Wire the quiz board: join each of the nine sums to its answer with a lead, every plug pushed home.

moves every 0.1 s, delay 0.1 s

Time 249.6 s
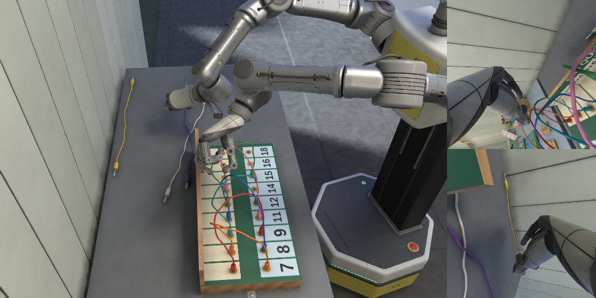C545 R454737541476571567404495471011t517531622i518570624m507547580r489543571e536649570 L490695425506571430599505513011t517469622i518429624m507453580r489457571e585631431

B543475470
B545474469
B546473467
B545473468
B543475469
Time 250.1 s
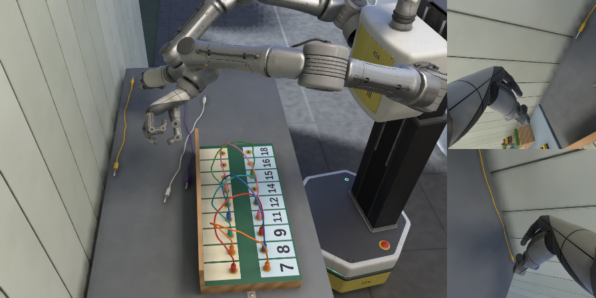C545 R430736574484571569402495482011t517531622i518570624m507547580r489543571e514648593 L452695454497571429600505501011t517469622i518429624m507453580r489457571e546631449

B541476471
B538478473
B533481477
B528484480
B522488484
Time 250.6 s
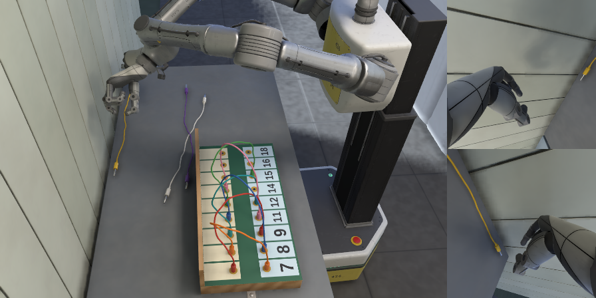C545 R412737604491571570400495492011t517531622i518570624m507547580r489543571e499648613 L422695483490571430599505491011t517469622i518429624m507453580r489457571e517631466

B515492489
B508495494
hold
hold
hold
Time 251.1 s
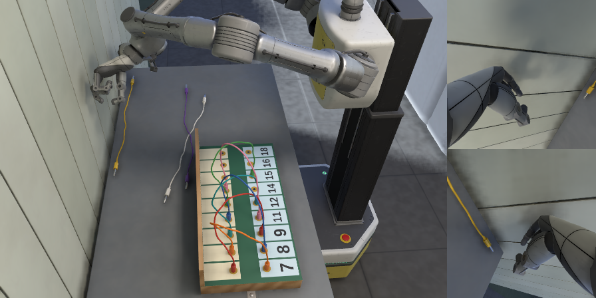C545 R409736613493571570400495495011t517531622i518570624m507547580r489543571e496648618 L415695491488571430599505488011t517469622i518429624m507453580r489457571e511631471

hold
hold
hold
hold
hold
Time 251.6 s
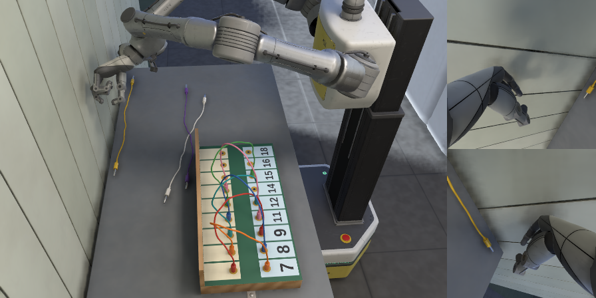C545 R408736612493571570400495495011t517531622i518570624m507547580r489543571e496648618 L414695491488571430599505488011t517469622i518429624m507453580r489457571e510631471

hold
hold
R501502500 L501506500
R500505500 L500513500
R499508500 L499521499
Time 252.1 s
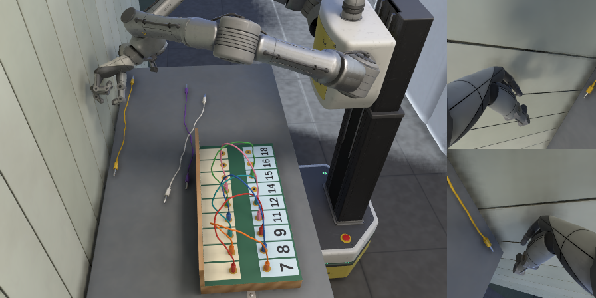C545 R409737612493571570400495495011t517531622i518570624m507547580r489543571e496649618 L415697491488571430599505488011t517469622i518429624m507453580r489457571e510632471

R499509500 L498526499
R498511501 L498533499
R498514501 L498538499
R498517500 L497542499
R497517500 L497544500
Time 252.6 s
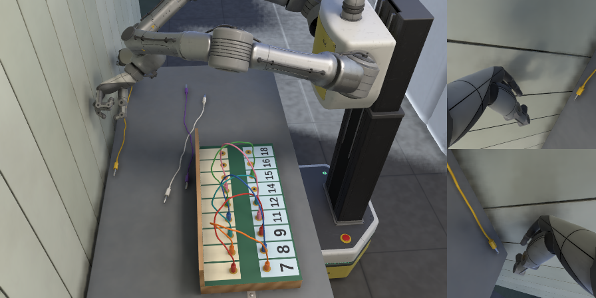C545 R407744613494571570400495495011t517531622i518570624m507547580r489543571e494656616 L413715490488571430599505488011t517469622i518429624m507453580r489457571e505643473

R497518501 L497545499
R498517501 L497546500
R499518500 L497545499
R499517500 L497545499
R499517500 L498544499
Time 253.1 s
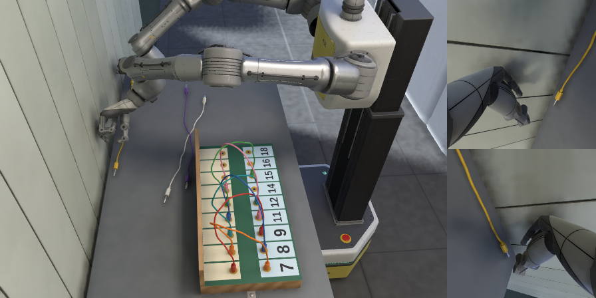C545 R405755613494571570400495495011t517531622i518570624m507547580r489543571e493665613 L410740490489571430599505489011t517469622i518429624m507453580r489457571e501660478

R500516500 L498541499
R501514500 L499535499
R501510500 L500529500
R502508500 L501522500
R502506500 L501516499500501500500
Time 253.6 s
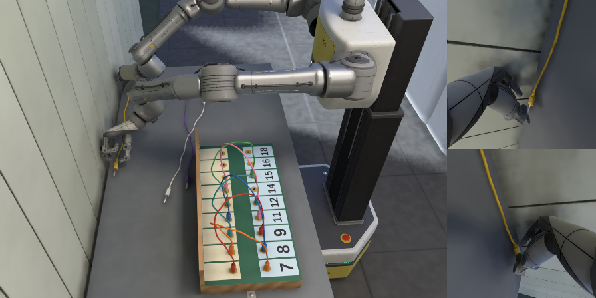C545 R404763613493571570400495495011t517531622i518570624m507547580r489543571e493671611 L409760490489571430599505489011t517469622i518430624m507453580r489457571e500674483

R501503500 L501510500
R501501500 L502505500
L501501499
Rt500500501
hold
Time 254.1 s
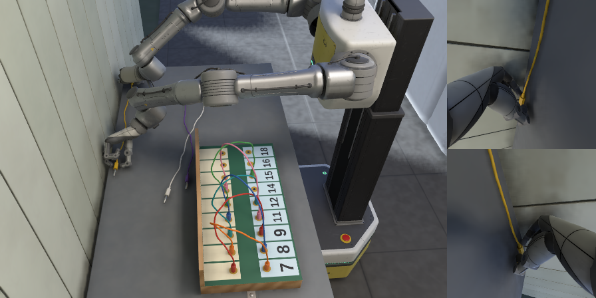C545 R404764613493571570400495495011t517532622i518570624m507547580r489543571e492672611 L409764490488571430599505488011t517469622i518430624m507453580r489457571e500677484

hold
Rt500502500i500497500 Lt500497500i500504500
Rt501505500i501495500 L501500500t500496500i500505500
hold
Ri501495500 Lt501496500i501505500
Rt501505500i500495500 Lt501495500i501505500
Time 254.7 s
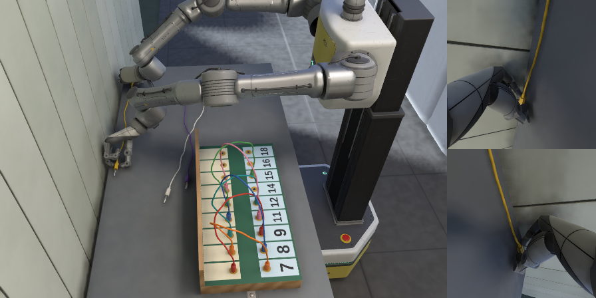C545 R404764613493571570400495495005t517535622i519566624m507547580r489543571e492672611 L409764490488571430599505488007t517467622i518434624m507453580r489457571e500677484

Rt501505500i500495500 Li501505500
Rt501505500i500495500 Lt501496500i501506499
Rt500502500i500498499 Lt500499500i500503499
Rt500504498i501495497m500500497r500501497 Lt500496499i501505497m500500498r500500498
Rt500504498r500500497 Lt500496498i501506497m500500496r500500497
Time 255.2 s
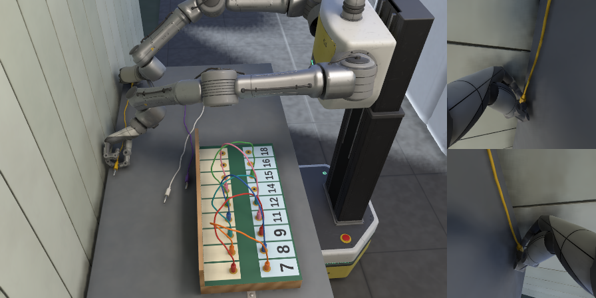C545 R404764613493571570400495495002t517537622i519563624m507547579r489543571e492672611 L408764490488571430599505488002t517463622i519437624m507453580r489457571e500677484

Rt500506498i501494497m500500496r500500497 Lt500495498r500500497
Rm500500497r500500497 Lm500500497r500500497
Ri501495499m500500497r500500497 Lt500495499m500500497r500500497
Rm500500497r500500497
Rm500500497r500501497 Lm500500497r500499497
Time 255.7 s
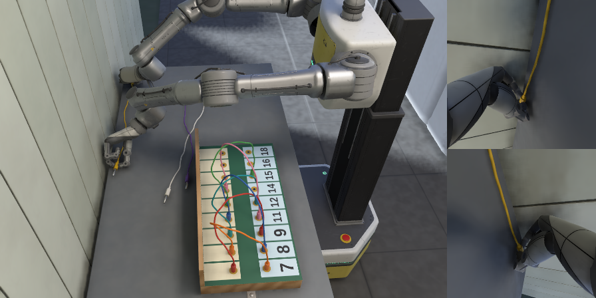C545 R404764613493571570400495495001t517537622i519562624m507547574r489544565e492672611 L408764490488571430599505488002t517463622i519437623m507453574r489457566e500677484

hold
Rt500506499m500501497r500501498 Lm500500497r500499497
hold
Rr500501499
R502498499t501509497i501493496 L502497500t501492497i501507497m500499498r500499499
R502492497499500500500t501510496i502491495m500500499r500501499 L503491501t501490497i502509496
R503485493497501501500t500509497i501492496m500501498r500501498 L505482500503499501500t501491497i501508497m500499498r500499499
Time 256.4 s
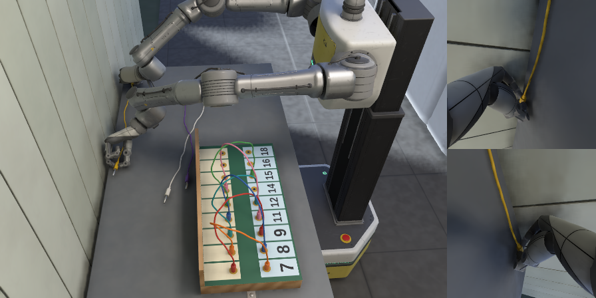C545 R405764613493571570400495495001t518538622i519562624m507548570r489546562e493671611 L409764490488571430599505488002t517463622i519438623m507452570r489455562e500675483

R506481488493502502500t500506498i500495498 L510475498507497502500t500494498i500505498r500499498
R510483481489503502500t500505499i500496499m500500499r500500499 L515471496511496503500t500495498i500504499r500499499
R511485477486504503500m500499501r500500501 L518470494514495503500
R511488475485504503500t500505498m500499502 L520470494515494503500t501494498i501505498
R511489473484504503500t500505498r500499502 L520472494516494504500t500493497i501507497
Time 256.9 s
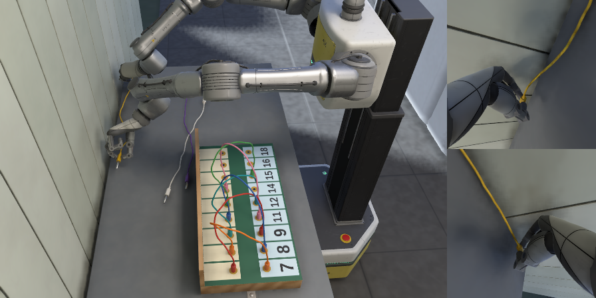C545 R408756603493582556400490502002t518538623i519563624m507548569r489546561e493661615 L415750489488582443599511495002t517463622i519437624m507452569r489454561e503659468

R512490476484504503500 L521473492517494504500t501492497
R512490479484504503500 L521472488517494503500t501491497i502508496m500500499
R512490481483505503500t500506498i501494497 L522471485517494503500t501490497i502509496
R512491482483505503500t500505499i501495498 L522471485517494503500t501490496
R511491482484504503500t500505498 L522472485516494503500t501490496
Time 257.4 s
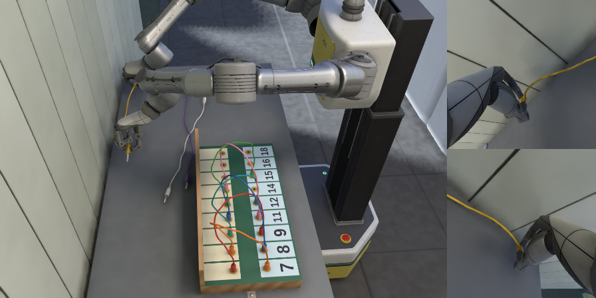C545 R413752590491595530402486514001t518538622i519563624m507548570r489545563e495655622 L426736484487594470598517510001t518462622i519438624m507452568r489454561e513646447

R511491482484504503500t500505498 L521472486516494504500t501490496r500500499
R512492480483504503500t500505498 L521472487517494504500
R512492480483504503500t500505499 L522473488517494503500
R512492480484504503500 L522473488517494503500
R512492480484504503500 L522473488516495503500
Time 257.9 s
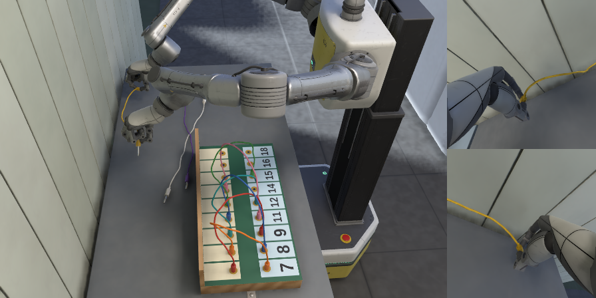C545 R419748577486599500404486526002t518538622i519563624m507548570r489545563e497652628 L437722478482598498595518527001t518462622i520438624m507452568r489454560e530641427

R512492479484504503500 L522474488516495503500
R512492480484504503500 L521474489517494504500
R512493479483504503500 L521474490517494504500
R513493478483504503500 L522475490516495504500
R513493478484504504500 L521475491516495503500
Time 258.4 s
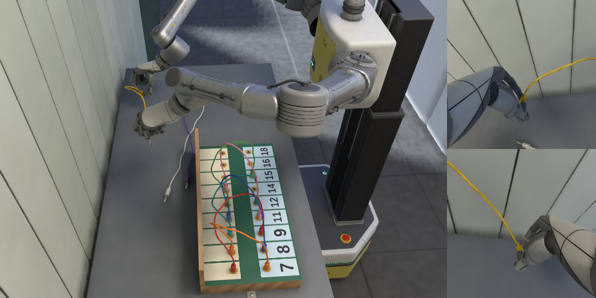C545 R424744564478593472408490537002t517538623i519563624m507548570r489545563e498654633 L448707472473593526590514541001t518462622i520438624m507452568r489454560e549639412

R512492478484504504500e499508502 L521475491517494503500
R512493478483504503500e499509502 L521476491517494504500
R513493478484504503500 L521477492516495504500
R512493480486504503500 L518478494514496503500
R510494483487503503500 L515482495512496502500t501491497i501507497
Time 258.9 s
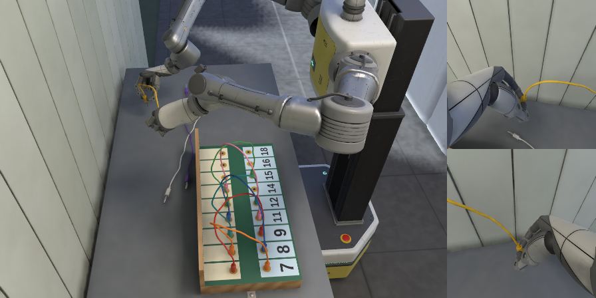C545 R430739551469580448411496546002t517538623i519563624m507548570r489545563e498659634 L458694468464579549584505554001t518462622i520438624m507452568r489454560e567640403

R507495487490502502500 L512487496510497502500t501492497
R506497491493502501500 L509490498507498502500t501495498i500503499
R504497495495501501500 L506493500504499501500m500500501r500500501
Lm500500502r500500502
R501499501 Lr500501502
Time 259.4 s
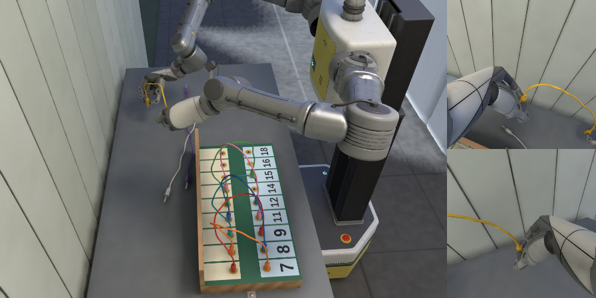C545 R433737544465571438413500550002t517538623i519563624m507548570r489545563e498662635 L463688466459571558582500558002t518462622i519437624m507452568r489454560e574641401

hold
hold
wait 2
R501499502 L502499502
hold
R501499502t500505498 L501499502
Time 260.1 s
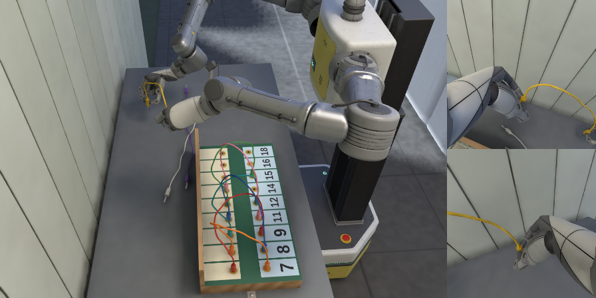C545 R433737544465571438413500549002t517538623i519563624m507548570r489545563e498662635 L463688467459571558582500558002t518462622i519437624m507452570r489455562e574641401

hold
hold
hold
hold
B496500503
B485499511
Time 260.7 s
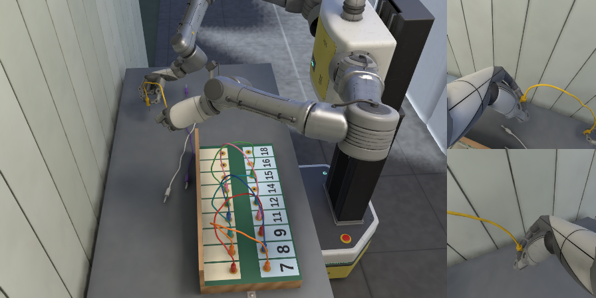C545 R433737544465571438413500549001t518538622i519563624m507548570r489545563e498662635 L463688467459571558582500558002t518462622i519437624m507452570r489454562e575641401

B472498521
L507495501 B460497529
B450497536
B443496542
B439495545
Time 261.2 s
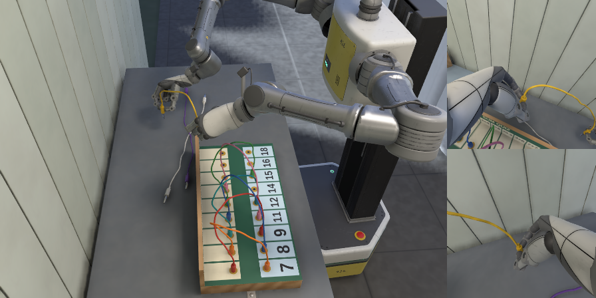C545 R454736529472570435408500540001t518538622i519563624m507548570r489545563e511662625 L492688454453571553575500566002t518462622i519437624m507452570r489454562e616641401

Rt500505498 B438495546
Rt500505498 B440495545
Rt500505498 B445495541
Rt500505499 B453496535
Rt500505499 B463498528
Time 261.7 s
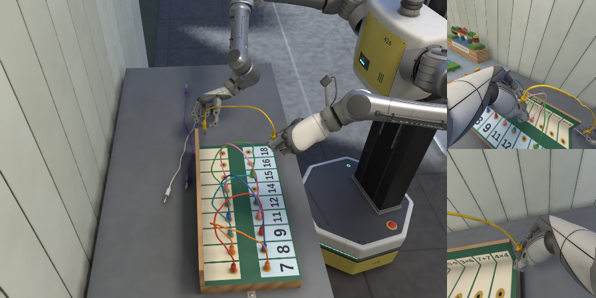C545 R492736509482570431403500525001t518538622i519563624m507548570r489545563e531662613 L541688442445571545563500577002t518462622i519437624m507452570r489455562e669641409

Rt500505499 B474499519
Rt500505498 B487499509
Rt500505498
Rt500505498
Rt500505498
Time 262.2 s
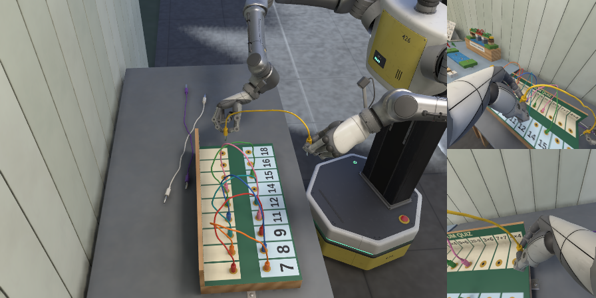C545 R502737504486571431402500520001t518538622i519563624m507548570r489545563e536663610 L555688439443571542560500580002t518462622i519437624m507452570r489455562e680641412

Rt500505498
Rt500505499
Rt500505499
Rt500505499
Rt500505498
